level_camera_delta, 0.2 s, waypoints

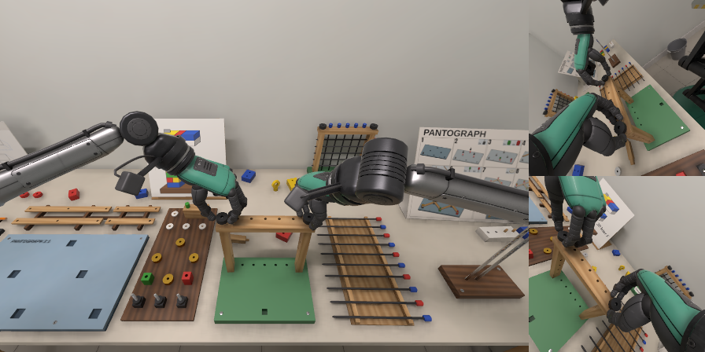R 90 361 298, 1 100 0, -36 0 93, 25, tips 15 27 124, 24 65 125, 6 68 126, -10 43 56, -22 42 51. L -89 358 300, 0 100 0, -100 0 -3, 24, tips 14 -27 124, 24 -67 125, 6 -67 125, -10 -42 56, -22 -42 51. Base. Head 0 35. Camera 1355, 0 64 77, 100 0 0

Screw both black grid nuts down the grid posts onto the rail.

R501500500500459501510t500495500i500505500m500504500r500498506l500498505 L500500501500454500510t500505500i500495500m500496500r500502504l501502504 B500500500
